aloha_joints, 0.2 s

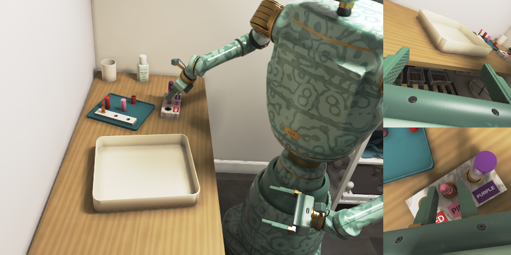R joints -46 31 32 117 34 -68 -97, 194 -586 70, 24 -48 -84, -89 -46 0, 29. L joints -13 27 -18 101 136 -46 88, 350 104 100, 51 -86 -7, -84 -51 19, 110. Torso joints 295. Camera 1052 467 904, -56 -58 -59, -76 64 9
[-0.225, 0.464, -0.314, 1.755, 2.380, -0.802, 1.536, 1.00, -0.803, 0.540, 0.566, 2.040, 0.591, -1.186, -1.690, 0.26, 0.295]

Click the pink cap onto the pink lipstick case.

[-0.225, 0.463, -0.314, 1.752, 2.381, -0.803, 1.535, 1.00, -0.804, 0.542, 0.565, 2.041, 0.595, -1.188, -1.690, 0.26, 0.295]
